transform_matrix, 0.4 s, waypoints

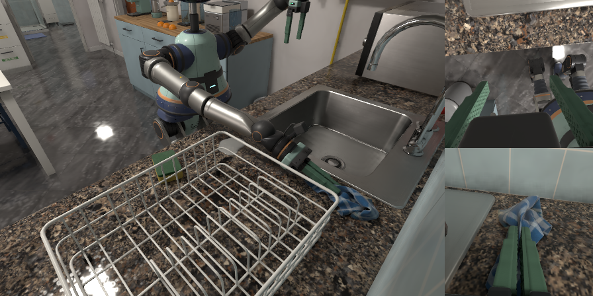R 843 -229 932, 95 9 -31, 9 -100 -2, 3. L 372 251 1118, -1 0 -100, 0 -100 0, 80. Camera 957 -718 1380, -58 55 -61, 69 72 -1
right matrix: 0.313 0.091 0.945 0.843 0.012 -0.996 0.092 -0.229 0.950 -0.018 -0.313 0.932; gripper: 0.003
left matrix: 1.000 -0.001 -0.013 0.372 -0.001 -1.000 -0.002 0.251 -0.013 0.002 -1.000 1.118; gripper: 0.080

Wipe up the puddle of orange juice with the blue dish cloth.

right matrix: 0.430 0.086 0.898 0.814 0.024 -0.996 0.084 -0.231 0.902 -0.015 -0.431 0.933; gripper: 0.006
left matrix: 1.000 -0.001 -0.012 0.372 -0.001 -1.000 -0.002 0.250 -0.012 0.002 -1.000 1.119
